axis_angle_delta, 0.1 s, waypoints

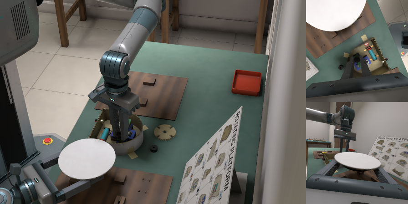R 657 -204 97, 31 95 0, 95 -31 0, 114. L 621 -25 56, 0 0 -100, -100 -2 0, 22. Base. Camera 1410 -852 1093, -48 61 -63, 79 61 -2

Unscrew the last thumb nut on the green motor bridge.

right position: 0.0 0.0 0.0; rotation: -0.85 -0.43 -0.30 0.2; gripper: 11.2
left position: 0.0 0.0 0.0; rotation: 0.17 -0.09 -0.98 0.4; gripper: 3.3
base: 0.0 0.0 0.0
